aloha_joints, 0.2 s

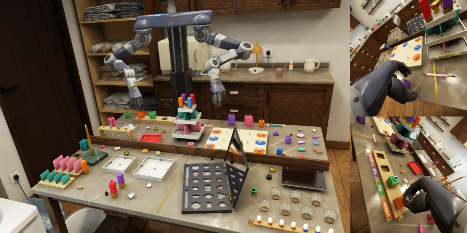R joints 82 58 -117 110 43 -39 14, 420 -189 95, 4 5 -100, 86 50 6, 4, tips 14 37 124, 24 55 126, 6 57 125, -10 42 56, -22 41 51. L joints 76 65 -108 110 26 -65 70, 463 300 132, 1 -2 -100, -94 -34 0, 51, tips 15 -14 124, 24 -80 125, 7 -80 125, -10 -40 66, -21 -39 59. Torso joints 716. Base. Camera 2018 389 752, -89 -20 -40, -18 98 -9
[1.328, 1.140, -1.887, 1.912, 0.457, -1.135, 1.214, 0.53, 0.015, -0.014, 0.124, 0.024, -0.080, 0.125, 0.007, -0.080, 0.125, -0.010, -0.040, 0.066, -0.021, -0.039, 0.059, 1.429, 1.016, -2.035, 1.914, 0.749, -0.689, 0.241, 0.04, 0.014, 0.037, 0.124, 0.024, 0.055, 0.126, 0.006, 0.057, 0.125, -0.010, 0.042, 0.056, -0.022, 0.041, 0.051, 0.716, 0.000, 0.000, 0.000]

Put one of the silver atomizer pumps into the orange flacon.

[1.328, 1.141, -1.887, 1.913, 0.457, -1.135, 1.214, 0.54, 0.015, -0.014, 0.124, 0.024, -0.080, 0.125, 0.007, -0.080, 0.125, -0.010, -0.040, 0.066, -0.021, -0.039, 0.059, 1.427, 1.019, -2.036, 1.913, 0.753, -0.687, 0.237, 0.08, 0.015, 0.036, 0.124, 0.024, 0.058, 0.126, 0.006, 0.060, 0.125, -0.011, 0.043, 0.056, -0.021, 0.041, 0.051, 0.716, 0.000, 0.000, 0.000]
